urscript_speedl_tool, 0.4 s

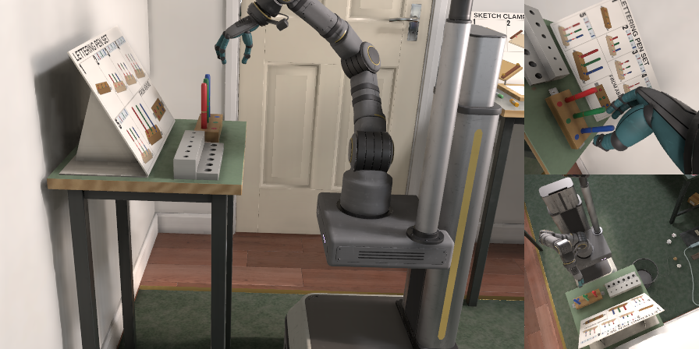R -62 271 1484, -9 97 24, -98 -4 -21, 40, tips 12 13 105, 18 65 106, 3 65 105. Base. Camera 472, 1 37 93, 100 -4 0

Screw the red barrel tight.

speedl(in_tool([-0.004, -0.013, 0.000, 0.01, 0.02, -0.18]), a=5)
rq_move(129)
set_thumb([0.000, 0.000, 0.000])
set_index([0.000, 0.000, 0.000])
set_middle([0.000, 0.000, 0.000])
set_base([0.000, 0.000, 0.000])
